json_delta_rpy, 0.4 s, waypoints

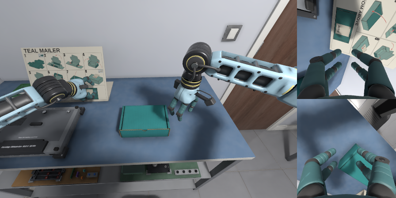R 444 -131 1001, 0 0 -100, -67 74 0, 49, tips 18 -32 131, 19 33 131, -19 33 131, -19 -32 131. L 598 290 985, 77 -9 -63, 63 25 73, 23, tips 18 19 131, 19 -20 131, -19 -20 131, -19 20 131. Base. Head 0 45. Camera 135 1 1377, 71 0 -71, 0 -100 0

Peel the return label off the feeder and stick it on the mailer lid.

{"right": {"position": {"x": -0.2, "y": 0.3, "z": 0.0}, "thumb": {"thumb_x": 0.0, "thumb_y": 0.1, "thumb_z": 0.0}, "index": {"index_x": 0.0, "index_y": -0.7, "index_z": -0.2}, "middle": {"middle_x": 0.0, "middle_y": -0.3, "middle_z": -0.5}, "ring": {"ring_x": 0.0, "ring_y": 0.3, "ring_z": -0.2}}, "left": {"position": {"x": 11.1, "y": 85.2, "z": 12.3}, "rotation": {"roll": 7.3, "pitch": -13.7, "yaw": -12.2}, "thumb": {"thumb_x": 0.0, "thumb_y": -0.1, "thumb_z": 0.0}, "index": {"index_x": 0.0, "index_y": -0.3, "index_z": 0.3}, "middle": {"middle_x": 0.0, "middle_y": -0.5, "middle_z": 0.2}, "ring": {"ring_x": 0.0, "ring_y": -0.1, "ring_z": 0.0}}, "base": {"forward": -0.1, "left": -0.2, "turn_left": 0.0}, "head": {"pan": -0.1, "tilt": 0.0}}
